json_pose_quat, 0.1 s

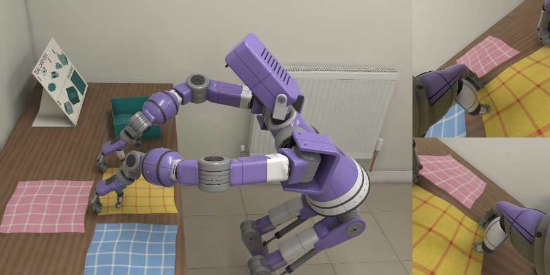R 722 -109 21, 2 0 -100, 100 0 2, 43, tips 15 17 124, 21 76 125, 4 76 125, -13 77 122. L 718 104 21, 2 0 -100, -100 0 -2, 44, tips 15 -17 124, 21 -76 126, 4 -76 125, -12 -76 121. Base. Camera 551 1277 1051, -11 -84 -54, -99 10 6
{"right": {"position": [0.722, -0.109, 0.021], "rotation": [0.007, 0.708, 0.706, 0.010], "gripper": 0.043, "thumb": [0.015, 0.017, 0.124], "index": [0.021, 0.076, 0.125], "middle": [0.004, 0.076, 0.125], "ring": [-0.013, 0.077, 0.122]}, "left": {"position": [0.718, 0.104, 0.021], "rotation": [0.007, -0.706, 0.708, -0.010], "gripper": 0.044, "thumb": [0.015, -0.017, 0.124], "index": [0.021, -0.076, 0.126], "middle": [0.004, -0.076, 0.125], "ring": [-0.012, -0.076, 0.121]}, "base": [0.000, 0.000, 0.000]}

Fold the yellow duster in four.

{"right": {"position": [0.722, -0.109, 0.018], "index": [0.021, 0.077, 0.125]}, "left": {"position": [0.718, 0.104, 0.018]}}
